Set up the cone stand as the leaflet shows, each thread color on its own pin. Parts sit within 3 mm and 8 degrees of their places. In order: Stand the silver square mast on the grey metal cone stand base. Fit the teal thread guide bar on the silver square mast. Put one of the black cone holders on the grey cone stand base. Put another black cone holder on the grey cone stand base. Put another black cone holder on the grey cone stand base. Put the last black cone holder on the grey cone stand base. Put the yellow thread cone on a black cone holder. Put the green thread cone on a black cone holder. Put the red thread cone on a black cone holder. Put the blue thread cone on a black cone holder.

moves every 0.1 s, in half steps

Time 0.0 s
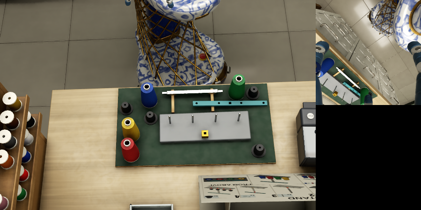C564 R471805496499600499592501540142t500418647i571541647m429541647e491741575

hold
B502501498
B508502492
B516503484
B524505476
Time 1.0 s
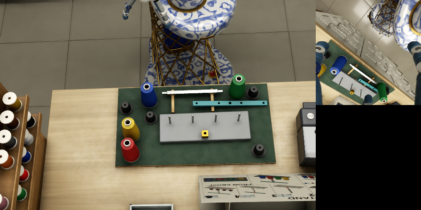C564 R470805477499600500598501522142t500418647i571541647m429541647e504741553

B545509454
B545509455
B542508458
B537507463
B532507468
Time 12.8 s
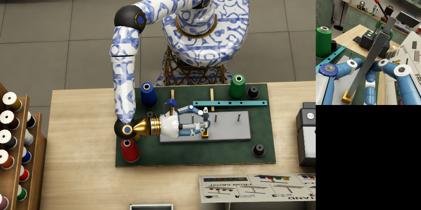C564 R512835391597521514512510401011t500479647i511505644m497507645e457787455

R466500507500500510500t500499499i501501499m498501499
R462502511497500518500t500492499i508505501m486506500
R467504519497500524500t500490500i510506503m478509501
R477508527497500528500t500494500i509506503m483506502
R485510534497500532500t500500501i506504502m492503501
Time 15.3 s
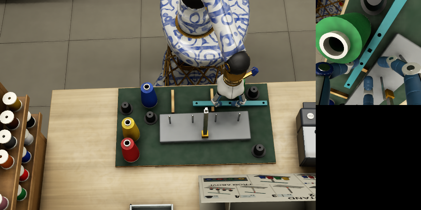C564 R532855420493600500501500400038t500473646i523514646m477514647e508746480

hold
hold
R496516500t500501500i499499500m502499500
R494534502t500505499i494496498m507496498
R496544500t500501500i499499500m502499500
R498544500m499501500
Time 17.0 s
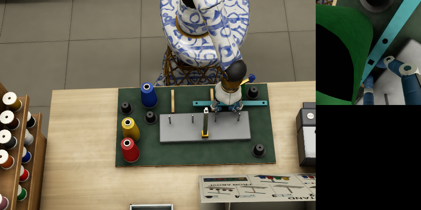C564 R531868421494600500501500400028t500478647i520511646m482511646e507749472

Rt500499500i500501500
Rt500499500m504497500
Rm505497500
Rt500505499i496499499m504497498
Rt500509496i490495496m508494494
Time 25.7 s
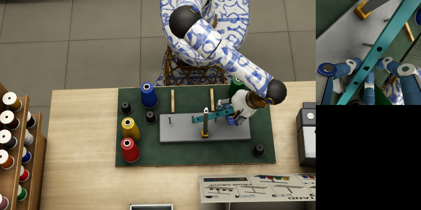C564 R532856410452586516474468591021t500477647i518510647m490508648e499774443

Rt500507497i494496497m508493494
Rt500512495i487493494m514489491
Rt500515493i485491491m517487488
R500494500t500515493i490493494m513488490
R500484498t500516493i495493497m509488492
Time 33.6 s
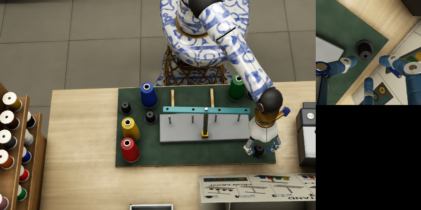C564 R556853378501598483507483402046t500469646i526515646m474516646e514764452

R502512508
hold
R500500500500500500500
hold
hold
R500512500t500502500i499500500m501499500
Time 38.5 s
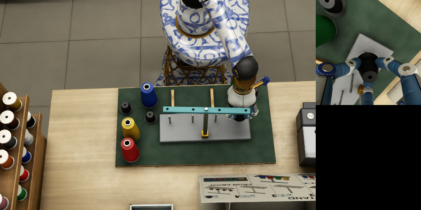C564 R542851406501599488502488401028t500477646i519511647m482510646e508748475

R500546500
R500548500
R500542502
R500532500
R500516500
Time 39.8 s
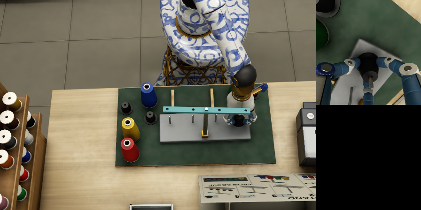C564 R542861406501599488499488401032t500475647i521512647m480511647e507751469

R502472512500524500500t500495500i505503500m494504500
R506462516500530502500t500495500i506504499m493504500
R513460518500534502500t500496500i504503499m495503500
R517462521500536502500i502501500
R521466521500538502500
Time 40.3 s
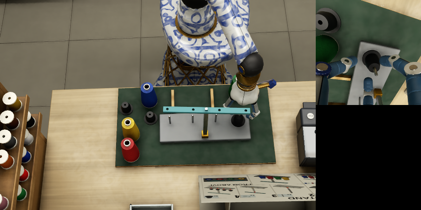C564 R544852410497599488471488405046t500469647i527516646m473515647e511747477

R523468521500536502500
R527472521500536502500
R527474523500536502500
R527478523500536502500
R529482525498536502500
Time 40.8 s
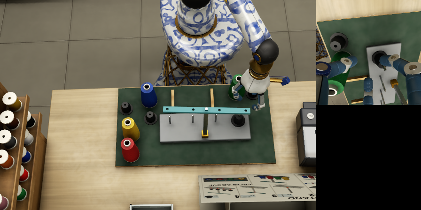C564 R551845417492599489441486421046t500469647i527516647m473515647e515745482

R529488527500536502500
R527492529500536502500
R525498529500534502500
R521504531500534502500
R517512529500532502500
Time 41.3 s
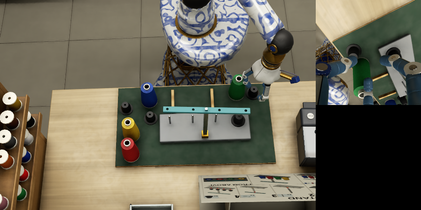C564 R558843424487599491420484442046t500469647i527516647m473515647e519745484

R511516526500530502500
R505520524500528500500
R499524522500528500500
R493530518498530502500
R490534514498530502500
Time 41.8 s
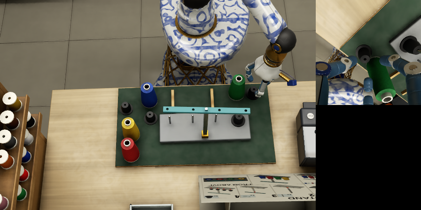C564 R559850431484599495406483470046t500469647i527516647m473515647e521746483

R488532512500522500500
R486526508500512500500
R490514504500506500500
R498504502
hold
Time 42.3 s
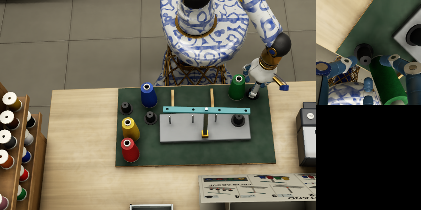C564 R556855433483598497403483482046t500469647i527516647m473515647e521746482

R500500500
R500502500t500501500i499500500m501500500
R502512502t500504499i495497498m505497498
R504524502t500501500i499499500m501500500
R504534502
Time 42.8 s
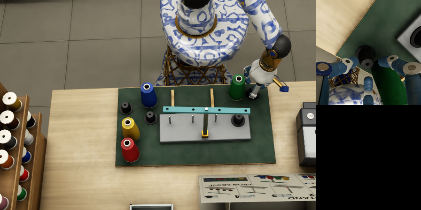C564 R557858433483598497403483482041t500472646i524514646m476514646e522747480

R502540502m499501501e505512472
R500536502
R498526500
R500514502
R500504502
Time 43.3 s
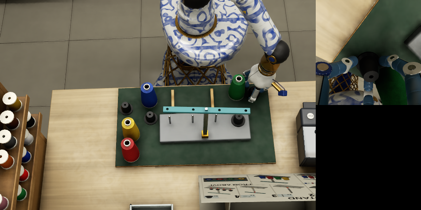C564 R557866433483598497403483481043t500471647i526514647m474515647e524749475

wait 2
Rt500503500i497499500m503498500
Rt500505500i495498500m505497500
Rt500505500i495497500
Rt500505500i495497500m505497500
Rt500505500i495497500m505497500
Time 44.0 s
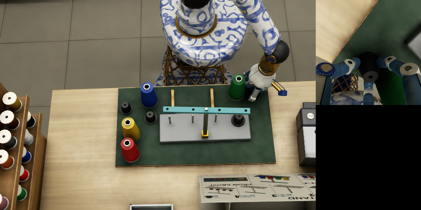C564 R557866433483599497403483482033t500476647i521512647m479512647e524749475

Rt500501500i499500500m505497500
Rt500503499i497498499m503498499
Rt500506497i492494496m507496496
Rt500508497i489493495m509495495
hold
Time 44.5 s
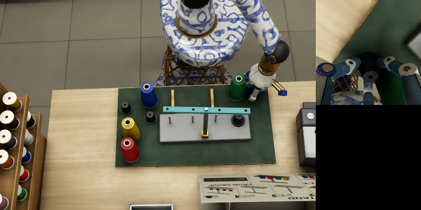C564 R557866433483599497403483481029t500477647i520511647m482510646e524749475

R500496498t500508497i490494496
R502480496i491494496m508496497
R506464494500496500500
R510452490500484500500
R515450482500472500500
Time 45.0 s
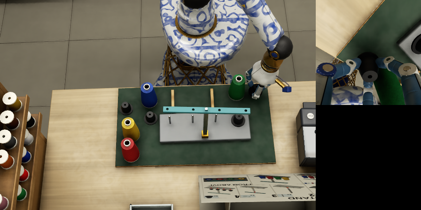C564 R559858431484599495405483474028t500477647i520511647m482510646e522748478

R511452476500466500500t500508497i490494495m509496496
R507456472500466500500t500509497i489493495m510496496
R499464470500468500500t500510496i488492494m511495495
R489470468500468500500i487492494m512494495
R479474467500466500500
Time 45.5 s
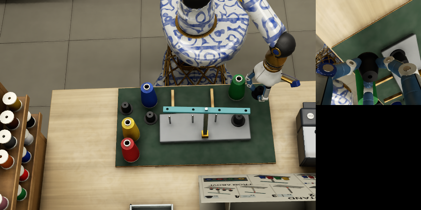C564 R559848424485598491416483448028t500478647i520511647m482510646e520746481

R471478467500464500500
R463484469500464500500
R459488471500464500500
R455492473500464500500
R455494477500464500500
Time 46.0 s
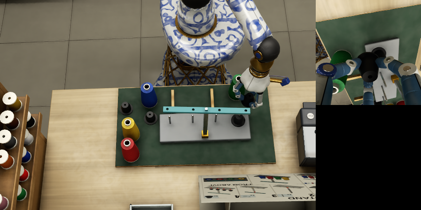C564 R548844415490599486441483421028t500478647i520511647m482510646e515745483

R453498479498464500500
R453500479498464500500
R451500481500464500500
R448502482500464500500
R448502482500464500500
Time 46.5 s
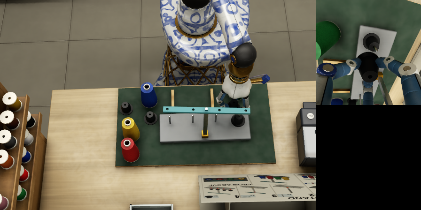C564 R535844410495598483472483406028t500478647i520511647m482510646e510744485

R448502482500464500500
R450504485500466500500
R454504487500468500500
R464504489500476500500
R476502493500484500500
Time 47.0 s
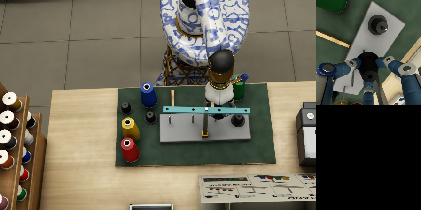C564 R523845406500599483499483401028t500478647i520511647m482510646e506744485

R488500498
hold
hold
R500502498502498502500
R498504498504498502500
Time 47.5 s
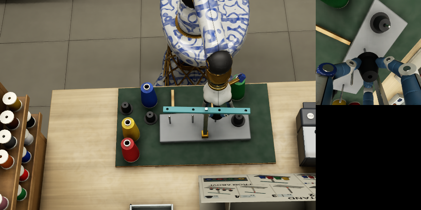C564 R522846406500599484502484401028t500478647i520511647m482510646e505744484

R498508498506500502500
R498510498
R500516500502500500500
R500522500
R500532500t500510496m512495495
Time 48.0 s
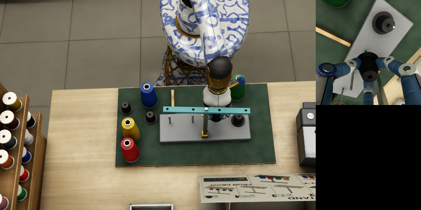C564 R522850405499599487502487401028t500478647i520511647m482510646e504746481

R500540500
R500544500
R500544502
R500538500
R498526500500500500500
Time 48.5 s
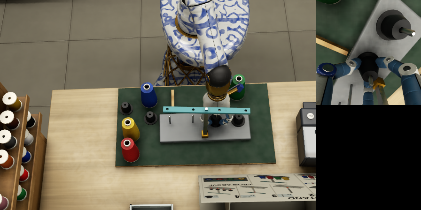C564 R522861405499599487502487401028t500478647i520511647m482510646e504749474

R500514502
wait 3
R500500500t500505498i493496497m506497497
Rt500501500i499500500m501500500
R500498500t500499500i501500500m499500500
R500494500t500498500i501501500m499501500
R498478498t500498500i501501500m498501500
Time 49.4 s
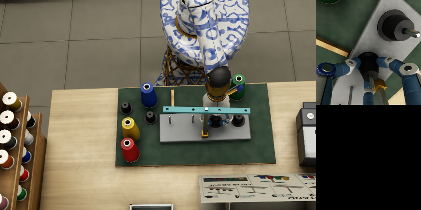C564 R522862405499599487502487401032t500476647i522512647m481511647e504749474

R492460498500498500500t500497500i502501500m498501500
R478440499498496500500t500493500i506503500m493504500
R462428501498496500500t500494500i505503500
R438434506500494498500
R416452508500494498500
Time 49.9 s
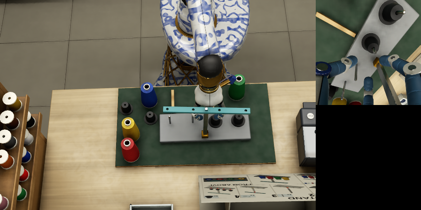C564 R513846406500599486505486401045t500469647i527515647m474515647e503745484

R404468507498494500500
R400478509498494500500i500500499
R396486509500496500500
R396492507500496500500
R396496507498496500500
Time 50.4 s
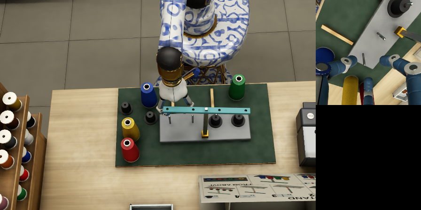C564 R489841408502599485510485402046t500469647i527516646m473515647e498744489

R398496509498494502500
R398502511498494502500e460508497
R398512515500496500500
R403526523498496500500
R415538532498494502500
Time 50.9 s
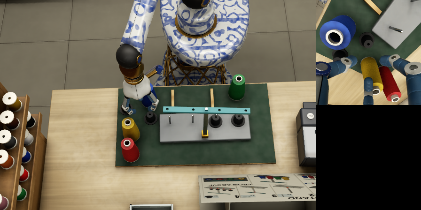C564 R458843412503599484515483403046t500469647i527516646m473516647e487746488

R427548538498494502500
R439552538
R457542531500498500500
R473530521500498500500
R488514512
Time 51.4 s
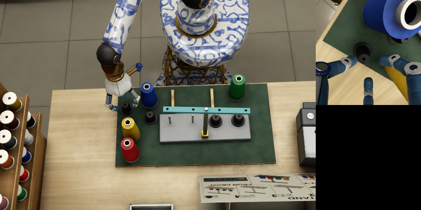C564 R444855420504598483519482403046t500469647i527516646m473516647e479749487

R498504504
hold
hold
R500512500t500502500i499499500m501499500
R502526500t500504499i496498499m505497499
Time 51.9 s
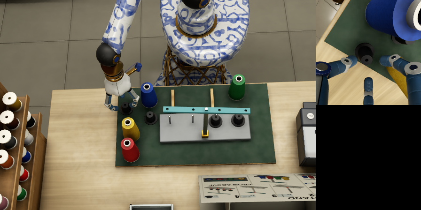C564 R443855420504598483519483403046t500469647i527516646m473515647e478750487

R502536500t500501500i499499500m501499500
R502540502
R502536502
R502524500
R500514500
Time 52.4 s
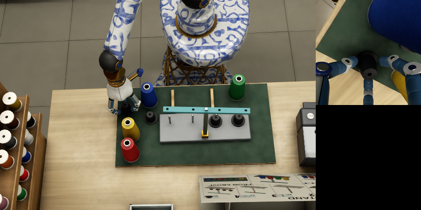C564 R444865421504598483519483403043t500471647i525514646m475514647e474752484

hold
hold
hold
Rt500505500i496498500m505498500
hold
Rt500505500m505497500
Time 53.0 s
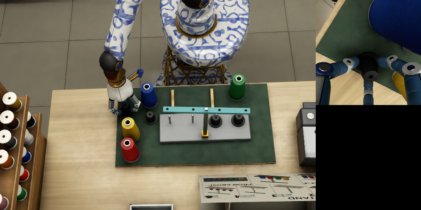C564 R444866421504598483519483403036t500474647i523513646m478513647e474752484

Rt500505500i496498500m504497500
Rt500505500m504497500
Rt500501500i501500500m505497500
Rt500504498i496498498m505497497
Rt500508496i491495496m509495495
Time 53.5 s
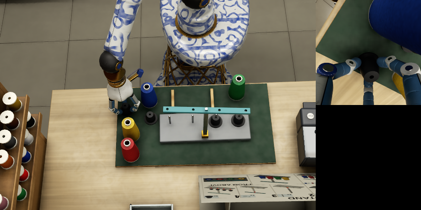C564 R444866421504598483519483403031t500477647i522512646m482511647e474752484

hold
hold
R502490498
R504472496
R514452488
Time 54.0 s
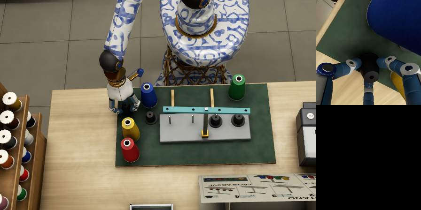C564 R444864420504598483519482403029t500478646i521512646m482511646e476751485

R527434475500504500500
R541430465500506500500
R557436458500506500500i490494496m509494496
R571446458500508500500t500508497i489493495m510494495
R583462462502508500500t500509497i488493495m512493495
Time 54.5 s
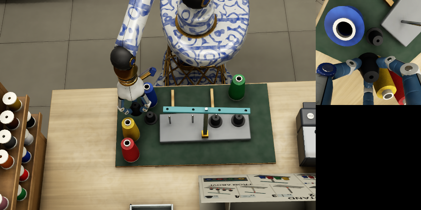C564 R457846411502598483514482403028t500478646i521512646m482510646e487747486

R593478471502508500500
R599490479500506498500
R600498487500506498500t500510496
R600502491500508500500
R598506495500508500500
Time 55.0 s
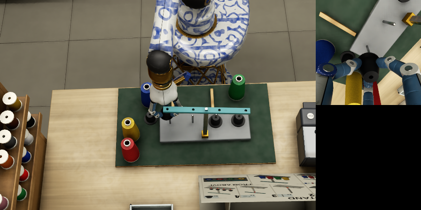C564 R481844406501599483507483402028t500478646i520512646m482510646e497744487

R594506497500506498500
R578506498500504498500
R556504498500504498500
R532502499t500508497i490494496m510495495
R512500500t500506497i492495497m508496496
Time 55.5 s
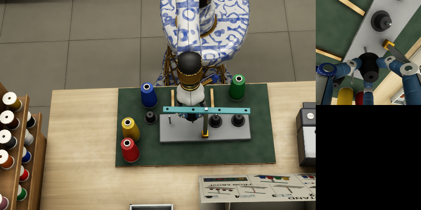C564 R502845405500599483502483401028t500478646i521512646m482510646e501744487

R502500500
hold
hold
R500502500502500500500
R500504500506500500500
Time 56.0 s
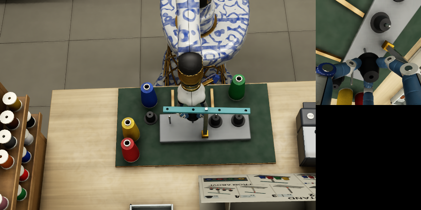C564 R502845405501599483502483401029t500478646i521512646m482510646e501744486

R500508500506500500500
R500512500504500498500
R500516502
R500522500
R500532500
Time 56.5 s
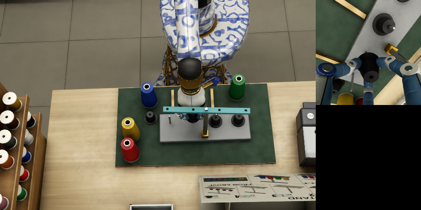C564 R503849405501599487502487401029t500478646i521512646m482510646e500745483

R500540500e485510480
R500544500
R500544500
R500536502
R500526502t500508497i491494496m509496496
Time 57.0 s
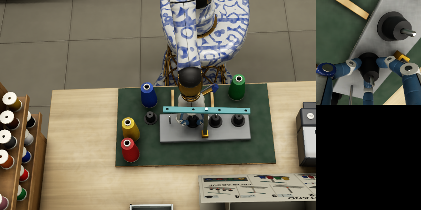C564 R502861405501599487502487401029t500478646i521512646m482510646e497748477

R500514502i490494495m510496495
R500504500
Ri489493495m511495495
Rt500509497i488492495m512494495
Rt500507497i491494496m509495496
R500500500t500502499i497498499m503498499
R500498500t500499500i501500500m499500500
Rt500499500i501501500m499501500
R500496500t500498500i501501500m499501500
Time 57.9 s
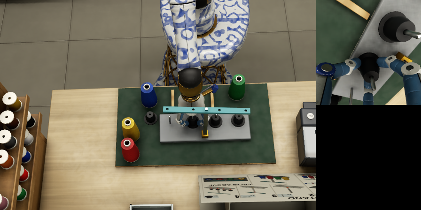C564 R503862406501599487502487401032t500477646i522513646m481511646e497749476

R500492504500494500500t500498500i502501500m498501500
R498486508500486500500t500494500i505503500m494504500
R496474514500478500500t500494500i505503500m494503500
R491466518500472500500i503502500
R485464518498468500500m497501500
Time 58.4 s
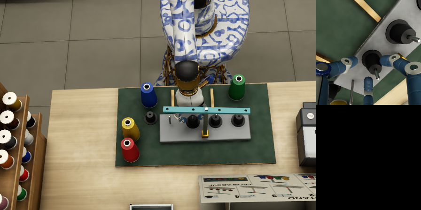C564 R502857408503599487517487402044t500470646i527516646m475515646e497746481

R482466515498468498500t500499500
R476470511500468498500
R468476507500466500500
R464482505500466500500
R462484503500466498500
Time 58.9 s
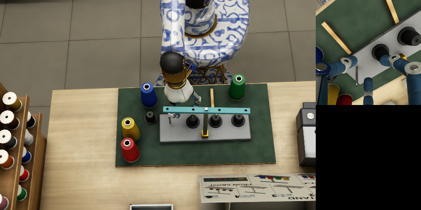C564 R493849412508599488550486414046t500469646i527516646m473515646e495745487

R460488501498464498500
R462494499498466500500
R462498497498466500500
R462500497500464500500
R462502497500466500500
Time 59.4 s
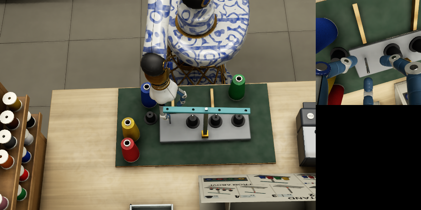C564 R483848411513599491575484436046t500469646i527516646m473515646e489746486

R464506497498466500500
R464510497498466500500
R464512497498466500500
R462514499498466500500
R462516501498466500500
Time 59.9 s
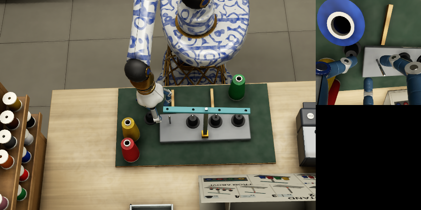C564 R474850410516599494590483461046t500469646i527516646m473515646e480750483

R462518501498466500500
R466518499498470500500
R472516501500478500500
R480512501500486500500
R488506502500492502500
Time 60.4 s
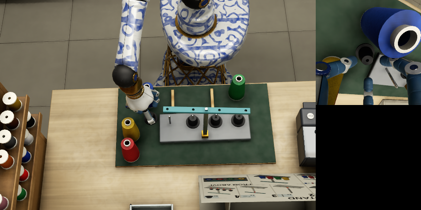C564 R465855411517598497597482485046t500469646i527516646m473515646e473754481

hold
hold
hold
R504512498t500501500i498499500m501500500
R508526496t500502499i497498499m504498499
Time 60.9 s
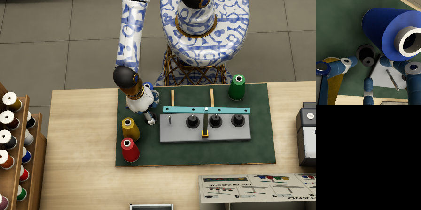C564 R465856411517599498597483485046t500469646i527516646m473515646e472755480

R508536498t500501500i499500500m501500500
R506540500t500502500i498499500m503498500
R502536500t500505499i493496498m507496498
R500526500t500501500i499499500m501499500
R500514500t500498501i502501501m497502501
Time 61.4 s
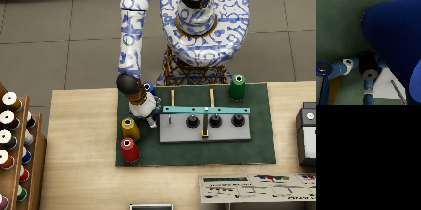C564 R466866410517599498597483485035t500473645i522513645m479512645e470758477

hold
hold
hold
Rt500505500i496498500m504497500
hold
Rt500505500i496498500m505497500
